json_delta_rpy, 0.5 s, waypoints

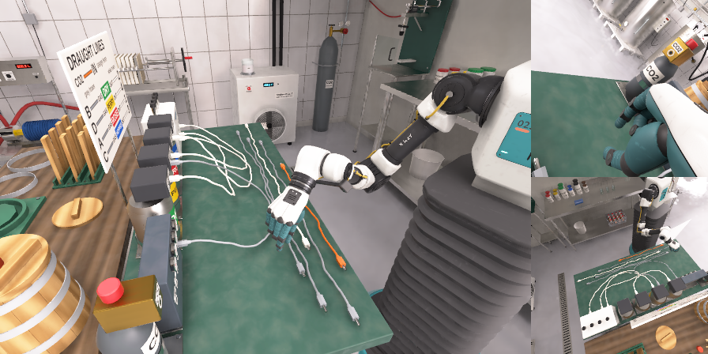R 517 -272 928, 27 4 -96, 89 37 27, 16, tips 15 25 124, 15 68 125, 6 43 74, -10 40 66, -21 39 59. Base. Camera 826 83 1444, -48 -67 -56, -81 59 -1

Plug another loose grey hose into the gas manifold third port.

{"arm": {"position": {"x": -39.9, "y": -13.4, "z": -26.5}, "rotation": {"roll": 20.0, "pitch": 13.3, "yaw": -20.5}, "thumb": {"thumb_x": 0.5, "thumb_y": 0.2, "thumb_z": 0.0}, "index": {"index_x": -0.2, "index_y": -0.5, "index_z": -0.1}, "middle": {"middle_x": -0.1, "middle_y": 0.2, "middle_z": 0.3}, "ring": {"ring_x": -0.1, "ring_y": 0.0, "ring_z": 0.0}, "little": {"little_x": 0.2, "little_y": -0.1, "little_z": -0.1}}, "base": {"forward": 0.0, "left": -0.1, "turn_left": 0.0}}
